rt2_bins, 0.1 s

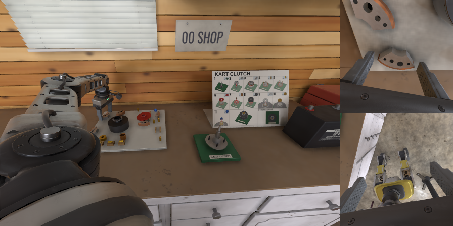R 325 -103 433, 0 0 -100, 0 -100 0, 110. L 210 786 34, -11 14 -98, -79 -61 0, 74. Base. Head 50 33. Camera 97 68 445, 54 64 -54, 77 -64 0

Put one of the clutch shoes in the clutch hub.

0 128 128 128 128 128 128 0 128 128 128 128 128 128 175 128 128 128 128 128
